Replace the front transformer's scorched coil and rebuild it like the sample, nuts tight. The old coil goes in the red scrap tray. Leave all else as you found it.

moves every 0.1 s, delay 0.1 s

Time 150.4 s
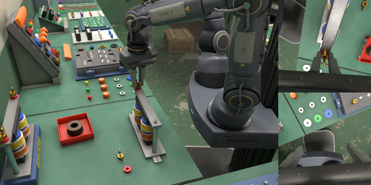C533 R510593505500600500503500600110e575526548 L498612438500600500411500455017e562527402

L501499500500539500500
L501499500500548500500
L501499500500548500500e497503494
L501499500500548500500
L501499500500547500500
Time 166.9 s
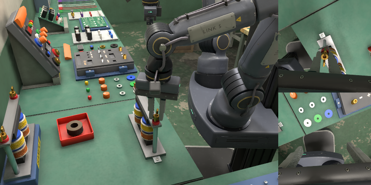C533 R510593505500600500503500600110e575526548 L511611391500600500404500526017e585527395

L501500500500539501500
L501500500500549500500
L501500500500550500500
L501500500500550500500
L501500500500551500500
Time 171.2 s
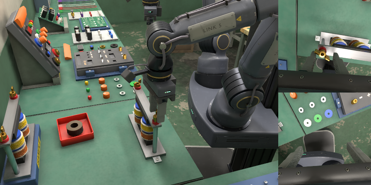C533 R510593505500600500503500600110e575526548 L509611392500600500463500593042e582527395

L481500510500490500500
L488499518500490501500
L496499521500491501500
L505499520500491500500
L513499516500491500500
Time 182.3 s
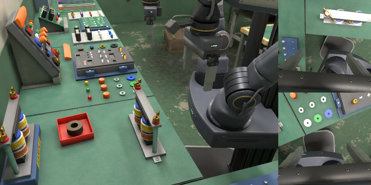C533 R511593504500600500503500600110e575526548 L538583399500600500472500596110e615534393

hold
hold
hold
hold
hold
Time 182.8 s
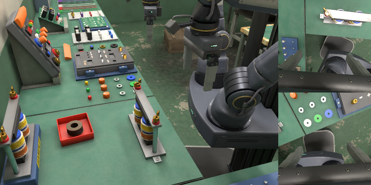C533 R511593504500600500503500600110e575526548 L538583399500600500472500596110e615534393

done
